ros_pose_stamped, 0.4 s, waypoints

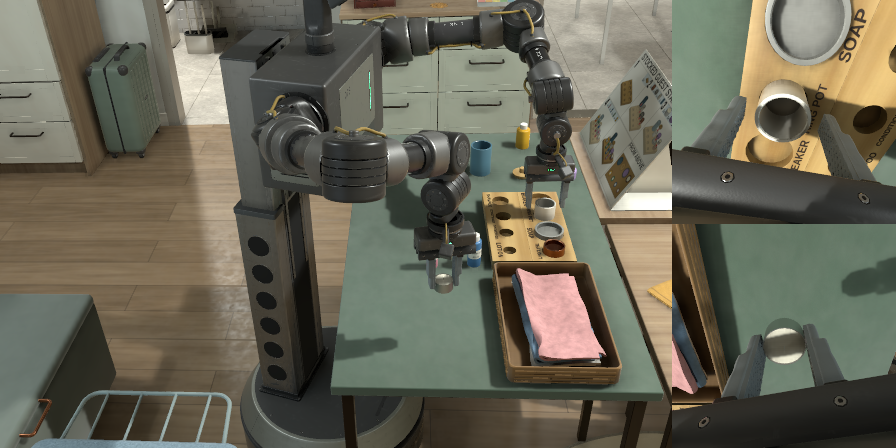R 419 -313 152, 0 0 -100, -87 -49 0, 37. L 552 163 64, 0 0 -100, -95 -31 0, 70. Base. Camera 696 -1444 1081, -34 76 -56, 93 37 -6
right_pose: {position: {x: 0.4187, y: -0.3134, z: 0.1522}, orientation: {x: -0.863, y: 0.506, z: 0.000, w: 0.000}}
right_gripper: {position: 0.0368}
left_pose: {position: {x: 0.5519, y: 0.1633, z: 0.0643}, orientation: {x: -0.809, y: 0.587, z: 0.000, w: 0.001}}
left_gripper: {position: 0.0699}
base: {forward: 0.0000, left: 0.0000, turn_left: 0.000}

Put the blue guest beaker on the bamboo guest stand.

right_pose: {position: {x: 0.4185, y: -0.3133, z: 0.1523}, orientation: {x: -0.863, y: 0.506, z: 0.000, w: 0.000}}
right_gripper: {position: 0.0341}
left_pose: {position: {x: 0.5443, y: 0.1701, z: 0.0952}, orientation: {x: -0.809, y: 0.587, z: -0.001, w: 0.001}}
